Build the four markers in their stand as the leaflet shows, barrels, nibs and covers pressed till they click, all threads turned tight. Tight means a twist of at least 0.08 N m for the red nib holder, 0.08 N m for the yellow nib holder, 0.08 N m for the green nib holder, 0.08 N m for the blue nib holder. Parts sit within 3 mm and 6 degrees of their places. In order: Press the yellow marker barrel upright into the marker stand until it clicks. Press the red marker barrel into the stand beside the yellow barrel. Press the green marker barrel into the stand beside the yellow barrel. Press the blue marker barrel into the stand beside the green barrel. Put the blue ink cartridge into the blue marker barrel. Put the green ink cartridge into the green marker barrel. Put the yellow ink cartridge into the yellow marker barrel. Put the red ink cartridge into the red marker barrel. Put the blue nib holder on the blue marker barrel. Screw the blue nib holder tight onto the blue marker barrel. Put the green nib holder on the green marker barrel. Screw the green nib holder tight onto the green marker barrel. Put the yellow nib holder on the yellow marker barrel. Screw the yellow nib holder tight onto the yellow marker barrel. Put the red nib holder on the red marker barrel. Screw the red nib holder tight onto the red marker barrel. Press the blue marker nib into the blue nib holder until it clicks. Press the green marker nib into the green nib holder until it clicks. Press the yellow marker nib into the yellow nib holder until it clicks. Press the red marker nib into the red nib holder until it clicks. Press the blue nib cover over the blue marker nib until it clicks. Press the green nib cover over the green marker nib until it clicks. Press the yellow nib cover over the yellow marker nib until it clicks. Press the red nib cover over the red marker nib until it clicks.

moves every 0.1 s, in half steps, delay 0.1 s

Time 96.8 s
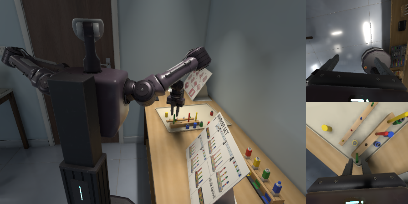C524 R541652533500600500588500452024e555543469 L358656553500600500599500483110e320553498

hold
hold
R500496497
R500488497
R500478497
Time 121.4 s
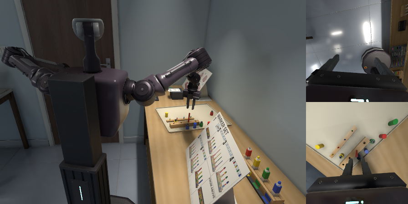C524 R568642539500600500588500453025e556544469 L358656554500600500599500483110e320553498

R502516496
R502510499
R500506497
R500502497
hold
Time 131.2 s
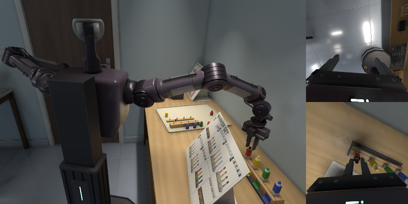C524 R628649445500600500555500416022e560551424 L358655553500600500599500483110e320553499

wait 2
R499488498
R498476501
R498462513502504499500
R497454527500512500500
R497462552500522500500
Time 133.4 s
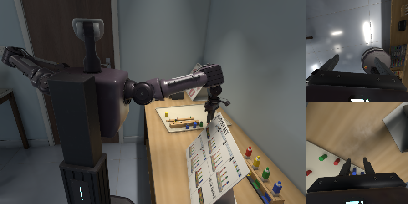C524 R590650514500600500429500430038e565557448 L358655553500600500599500483110e320553499

R408516552500552500500
R412518551500550500500
R424520544501540502500
R442524534501532502500
R470526518501518502500
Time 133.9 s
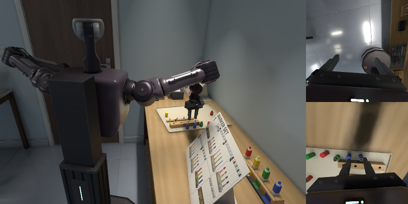C524 R567656528501600500406500466038e563555461 L358656554500600500599500483110e320553499

R493528504501506502500
R500524497
R500516497
R500510497
hold
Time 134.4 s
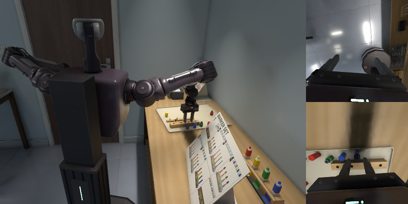C524 R565662529500600500404500472038e563557463 L358655553500600500598500483110e320553498

R500500497
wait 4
R502500499
hold
hold
hold
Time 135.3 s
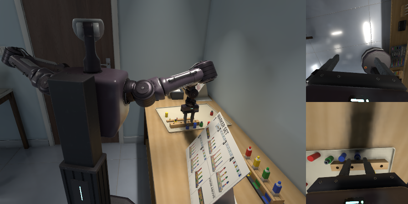C524 R565663530500600500404500472038e563557464 L358656553500600500599500483110e320553498

R499514496
R499528496
R499538496
R500538497
R500528497
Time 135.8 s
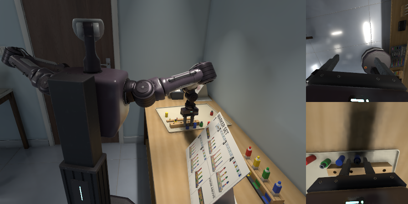C524 R565670529500600500404500472038e563559465 L358656553500600500599500483110e320553498

R499518498500500500476
R499508498
hold
hold
hold
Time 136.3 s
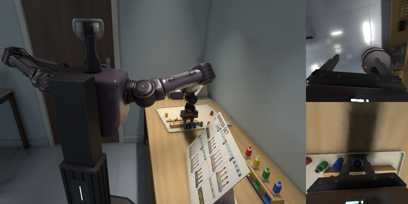C524 R565673529500600500404500472023e562560468 L358656553500600500599500483110e320553498

hold
hold
R499488498
R500476497
R506460492500494500500
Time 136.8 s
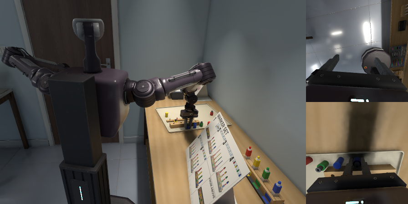C524 R565671529500600500404500471023e562559467 L358656553500600500599500483110e320553498

R518448484500488500500
R536446474500476500500
R551450464500464500500
R566456454500456500500
R575462446500450500500
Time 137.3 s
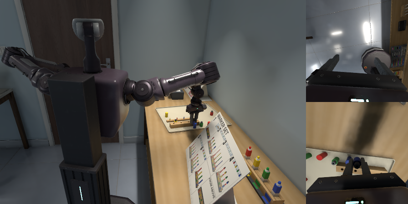C524 R576658522500600500415500447023e564557454 L358656553500600500599500483110e320553498

R581466441499444498500
R586466440499440498500e503502463
R586466440499440498500e501500470
R584468438499440498500e496486483
R582468435499442498500e492476488
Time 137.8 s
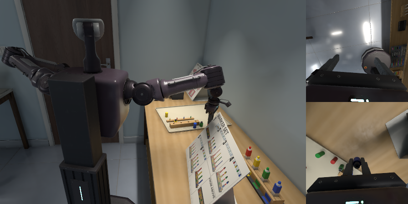C524 R599649506500600500456500410023e565556444 L358655553500600500599500483110e320553499

R579468432500444500500e491474492
R572470425500446500500
R566472417500450497500
R555476411500456497500
R547478404500460500500
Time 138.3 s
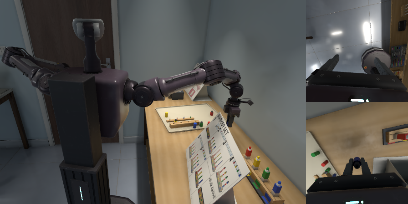C524 R619642485500600500503500400023e562550438 L358655553500600500599500483110e320553499

R538482399500466500500
R529486396500472500500
R518490392499478498500
R511492390499482498500
R507492391500484500500
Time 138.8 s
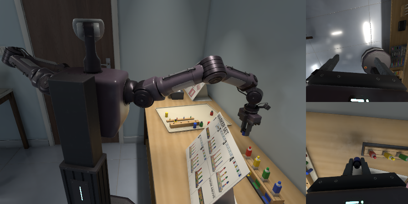C524 R627639456500600500528500404023e558545428 L358655553500600500599500483110e320553499

R507492391500486500500
R507494391499488498500
R507494391499486498500
R505492393500486500500
R506492390500486500500
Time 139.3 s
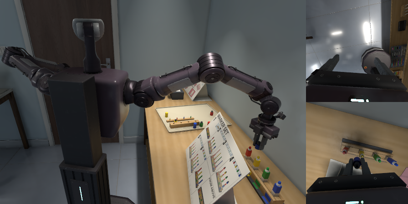C524 R629637426500600500541500409023e554542421 L358655553500600500599500483110e320553499

R507494391500486500500
R507494391500486500500
R507494394499488498500
R505498401499488498500
R503508421500490500500
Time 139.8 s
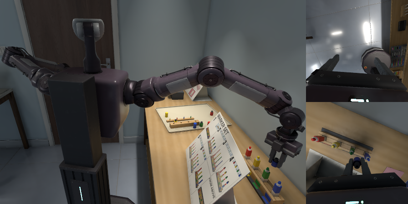C524 R631636400500600500551500414023e554544417 L358655553500600500599500483110e320553499

R503516445500492500500
R501522470
R499526490
R499522498
R497514500
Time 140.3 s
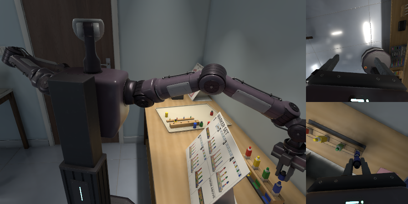C524 R632643390500600500555500417023e556551414 L358655553500600500599500483110e320553499

R499508498
R499504498
hold
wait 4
R496498498
hold
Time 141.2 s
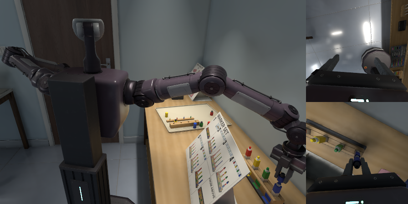C524 R632644390500600500555500417023e556551414 L358655553500600500599500483110e320553499

hold
hold
R496504498
R497508497
R497512497
R497514497
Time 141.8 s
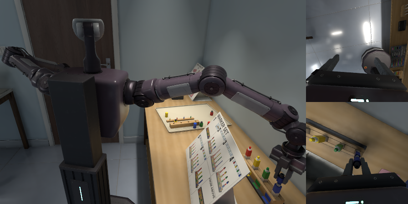C524 R631645389500600500555500417023e556552414 L358655553500600500599500483110e320553499

R499514498
R499512498500508500500
R499508498500542500500
R497502497500580500500
R496500498500598500500
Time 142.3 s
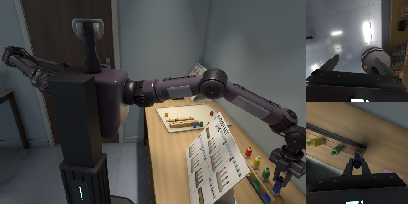C524 R631649390500600500543500410023e557554413 L358655553500600500599500483110e320553499

R497500497500600500500
R497500497500600500500
R497500497498600501500e509532498
R499500498498600501500
R497500497498600501500
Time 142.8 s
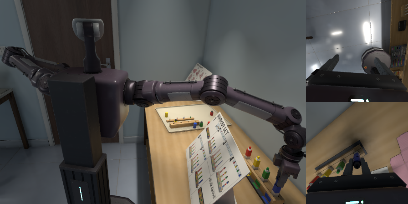C524 R631649389500600501444501417023e558562411 L358655553500600500599500483110e320552499

R497500497498600501500
R497500497498600501500
R497500497497600500500e501506502
R497500497497600500500e497496497
R497500497500600500500e499498498
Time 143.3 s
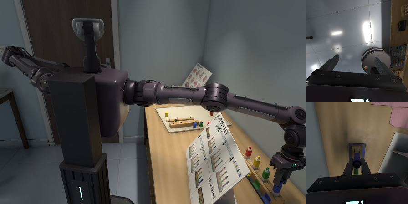C524 R631649390500600500400500499023e559566411 L358655553500600500599500483110e320553499

R497500497500600500500e500500500
R497500497498600501500e501498502
R497500497498600501500e501498502
R497500497500600500500e500502500
R497500497500600500500e501504502
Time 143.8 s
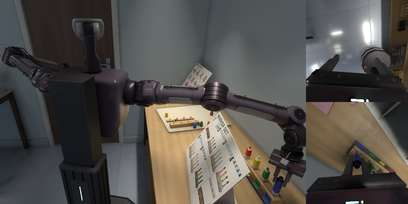C524 R631649390500600500441500581023e559566411 L358655553500600500599500483110e320553499

R497500497500600500500e501502504
R497500497498594501500e501498502
R497500497498558501500
R497500497500520500500
hold
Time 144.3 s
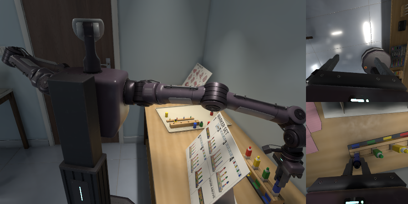C524 R631649390500600500510500600023e559566412 L358655553500600500599500483110e320552499

hold
R497500497498500501511
hold
hold
hold
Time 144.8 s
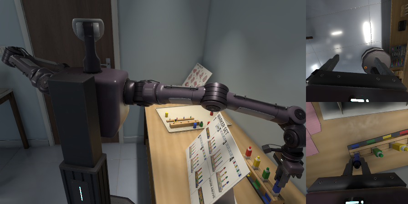C524 R631649389500600500512500599032e559566412 L358655553500600500599500483110e320552499

R499498498500490500500
R500496500500450500500
R497496500500408500500
R496498498502390499500
R499498498502386499500
